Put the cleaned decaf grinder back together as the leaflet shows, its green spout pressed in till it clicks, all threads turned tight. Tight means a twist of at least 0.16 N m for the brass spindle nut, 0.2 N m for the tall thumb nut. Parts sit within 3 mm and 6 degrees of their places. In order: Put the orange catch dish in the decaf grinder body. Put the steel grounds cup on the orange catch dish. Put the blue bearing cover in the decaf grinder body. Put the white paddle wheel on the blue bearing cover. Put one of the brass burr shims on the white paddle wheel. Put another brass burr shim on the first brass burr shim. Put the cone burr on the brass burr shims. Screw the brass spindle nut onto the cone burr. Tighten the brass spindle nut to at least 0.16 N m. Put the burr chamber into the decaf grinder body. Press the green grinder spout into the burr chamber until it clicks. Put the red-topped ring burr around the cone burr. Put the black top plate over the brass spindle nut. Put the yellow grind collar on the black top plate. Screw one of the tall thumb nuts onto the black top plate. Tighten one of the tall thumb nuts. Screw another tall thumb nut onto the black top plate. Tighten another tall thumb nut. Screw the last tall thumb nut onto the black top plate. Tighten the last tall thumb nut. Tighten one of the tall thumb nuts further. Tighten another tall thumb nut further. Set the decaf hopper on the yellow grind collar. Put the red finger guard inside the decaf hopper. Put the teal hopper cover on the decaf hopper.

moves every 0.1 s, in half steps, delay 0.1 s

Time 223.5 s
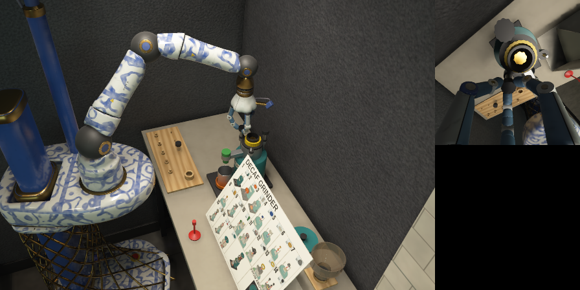C542 R526726528500600500425500433020t500483646i517510646m485509646e447646524

R501496498499604497500
R500496500501566498500
hold
R500496500500504500500t500518491i478486486m522488486
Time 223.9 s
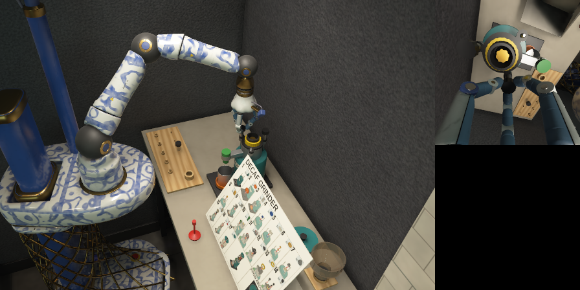C542 R526726528500600500401500487020t500483646i517510646m485509646e446649528

Rt500514494i482488490m518491490
hold
Rt500511495i486491492m513493492
R500496500500494500500t500504498i495497498m505497498
R500496500500486500500t500500499i500500499m499500500
